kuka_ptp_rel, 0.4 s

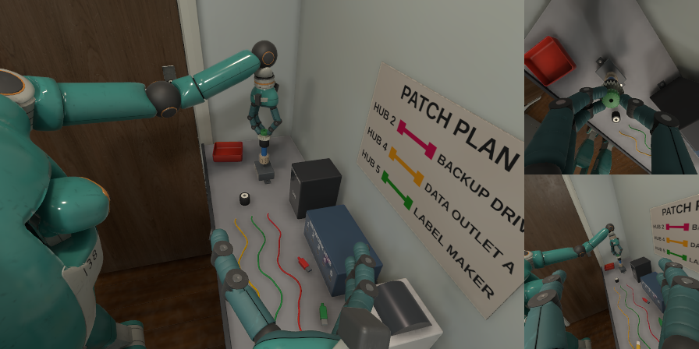R joints 25 46 31 114 -60 79 -112, 404 -259 1166, 32 94 -7, 91 -33 -25, 126, tips 0 -75 146, 12 74 147, -12 74 147. L joints 74 36 -8 48 35 -110 130, 620 356 940, 1 0 -100, 60 -80 0, 16, tips 0 19 145, 12 -14 146, -12 -15 146. Torso joints 470. Base. Camera 309 -419 1411, 29 73 -62, 93 -36 0

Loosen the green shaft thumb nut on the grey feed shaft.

L: PTP_REL {A1 0.11, A2 -1.75, A3 4.02, A4 -0.57, A5 -4.70, A6 -1.04, A7 21.93}
L: GRIP(1.0)
